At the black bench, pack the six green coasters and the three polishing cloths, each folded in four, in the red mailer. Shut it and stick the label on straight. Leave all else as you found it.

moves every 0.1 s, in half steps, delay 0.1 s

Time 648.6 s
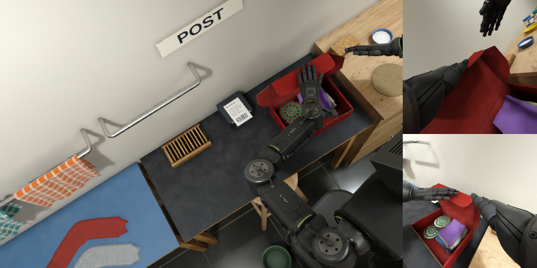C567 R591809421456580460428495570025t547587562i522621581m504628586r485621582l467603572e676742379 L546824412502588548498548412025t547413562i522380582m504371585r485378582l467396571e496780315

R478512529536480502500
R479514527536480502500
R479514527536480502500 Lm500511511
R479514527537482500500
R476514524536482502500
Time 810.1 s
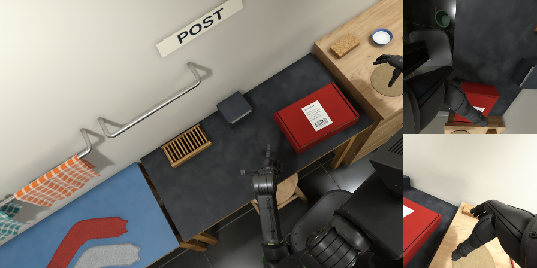C567 R611821419463593502461483590081t513489603i518589604m503589605r489590602l477585587e681733368 L504828348516527595490405529081t512510603i518412605m503410605r489410602l476413586e508819245

hold
hold
hold
hold
hold
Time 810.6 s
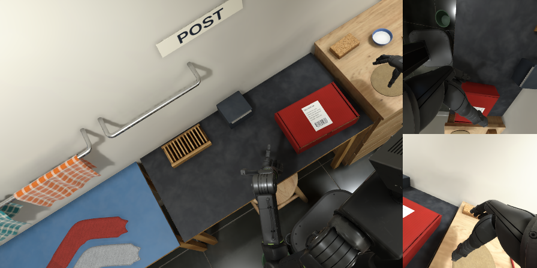C567 R611821419463593502461483590081t513489603i518589604m503589605r489590602l477585587e681733368 L504828348516527595490405529081t512510603i518412605m503410605r489410602l476412586e508819245

hold
hold
hold
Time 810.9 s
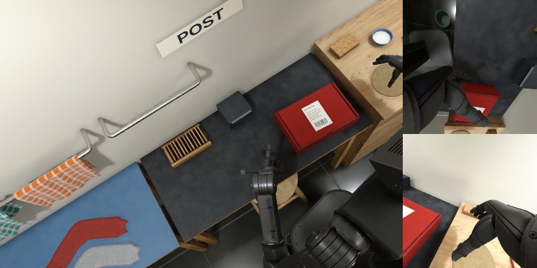C567 R611821419463593502461483590081t513489603i518589604m503589605r489590602l477585587e681733368 L504828348516527595490405529081t512510603i518412605m503410605r489410602l476412586e508819245

hold
hold
hold
hold
hold
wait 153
done
